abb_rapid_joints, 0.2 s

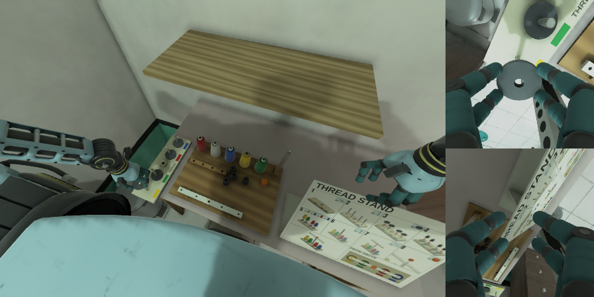R joints 79 82 -74 130 -88 95 23, 360 -300 335, -1 0 -100, -91 -41 1, 29, tips 19 -23 131, 19 23 131, -19 23 131, -19 -23 131. L joints -2 108 -55 129 -115 35 -23, 228 409 120, 0 -1 -100, 43 -90 1, 37, tips 19 26 131, 19 -27 131, -19 -29 131, -19 27 131. Torso joints 844. Base. Head 18 58. Camera 117 22 730, 50 16 -85, 31 -95 0
T_ROB_R: MoveAbsJ [79.2,82.2,-74.1,129.9,-87.7,95.3,23.4], vmax, fine, tool0;
T_ROB_R: g_MoveTo 29.5;
T_ROB_R: Set_thumb [18.6,-23.1,131.1];
T_ROB_R: Set_index [18.6,22.5,130.8];
T_ROB_R: Set_middle [-18.6,23.0,131.1];
T_ROB_R: Set_ring [-18.6,-22.6,130.9];
T_ROB_L: MoveAbsJ [-2.2,108.5,-54.7,128.6,-115.0,34.5,-22.7], vmax, fine, tool0;
T_ROB_L: g_MoveTo 36.8;
T_ROB_L: Set_thumb [19.2,26.0,130.7];
T_ROB_L: Set_index [18.6,-27.0,131.0];
T_ROB_L: Set_middle [-18.6,-28.8,131.0];
T_ROB_L: Set_ring [-18.6,27.0,130.9];
Set_torso [844.2];
Set_base [0.0,0.0,0.0];
Set_head [17.9,57.9];

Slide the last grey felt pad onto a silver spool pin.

T_ROB_R: MoveAbsJ [79.2,82.2,-74.1,129.9,-87.7,95.2,23.3], vmax, fine, tool0;
T_ROB_R: g_MoveTo 29.8;
T_ROB_R: Set_thumb [18.6,-22.9,131.0];
T_ROB_R: Set_index [18.6,22.9,130.9];
T_ROB_R: Set_middle [-18.6,23.0,130.7];
T_ROB_R: Set_ring [-18.6,-22.3,130.7];
T_ROB_L: MoveAbsJ [-2.4,107.6,-54.8,127.6,-115.5,34.6,-22.6], vmax, fine, tool0;
T_ROB_L: g_MoveTo 21.9;
T_ROB_L: Set_thumb [18.9,19.8,129.2];
T_ROB_L: Set_index [18.6,-15.0,128.1];
T_ROB_L: Set_middle [-18.6,-15.6,128.2];
T_ROB_L: Set_ring [-18.6,15.0,128.2];
Set_base [-0.1,0.0,0.0];
Set_head [17.8,57.9];
